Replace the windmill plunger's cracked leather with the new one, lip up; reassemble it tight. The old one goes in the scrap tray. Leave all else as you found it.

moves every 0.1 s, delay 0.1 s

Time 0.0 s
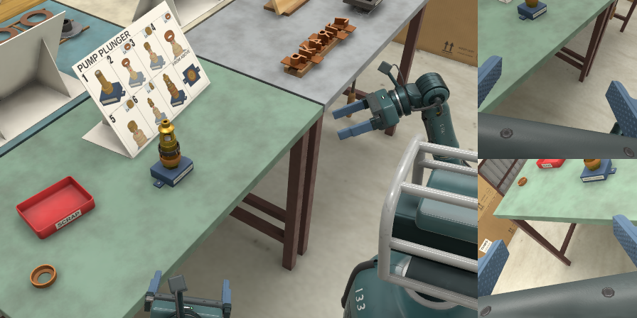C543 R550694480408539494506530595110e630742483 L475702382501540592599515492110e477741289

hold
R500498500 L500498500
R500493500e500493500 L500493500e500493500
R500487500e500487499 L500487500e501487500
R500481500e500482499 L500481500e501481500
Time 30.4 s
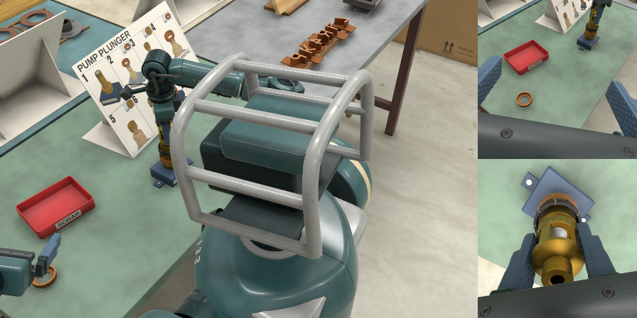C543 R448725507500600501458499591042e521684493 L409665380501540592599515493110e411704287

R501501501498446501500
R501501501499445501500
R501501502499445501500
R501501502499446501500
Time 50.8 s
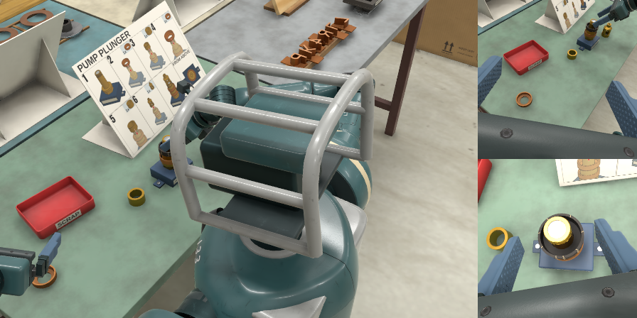C543 R449727506435572525537500593075e560681491 L409664380501540592599515492110e411704287

R490521505
R497516502501501499460
R500509500501501500460
R500504500500500500460
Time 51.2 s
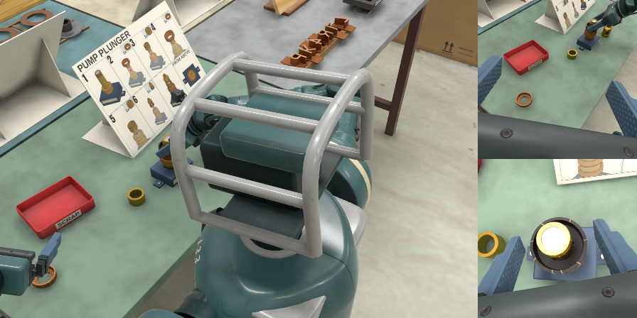C543 R447734507436572526537500593064e557684491 L409664380501540592599515493110e411704287

R500501500500500500460
R500500500500500500460
R500500500500500500490
R500500500500500500490
R500500500500500500490
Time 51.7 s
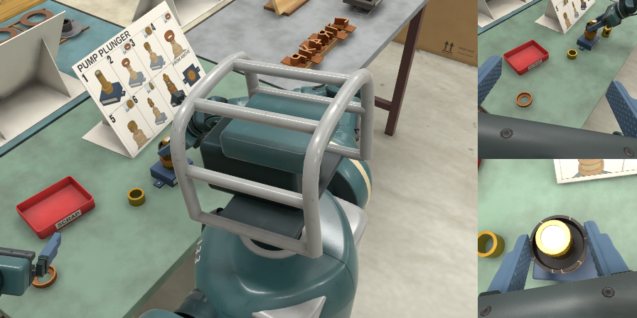C543 R447734507436572526537500593055e557684491 L409665380501540592599515493110e411704287

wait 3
R500488500
R500475500
R500468499
R497468498
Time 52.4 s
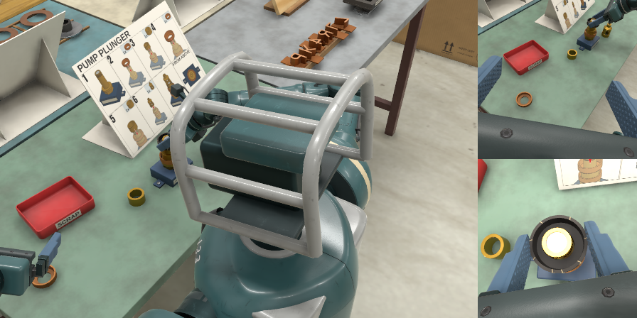C543 R447725507436572526537500593055e557682491 L409665380501540592599515493110e411704287

R485479493
R471492487e470505507
R461504483e460512506
R457511481500501500500e455517503
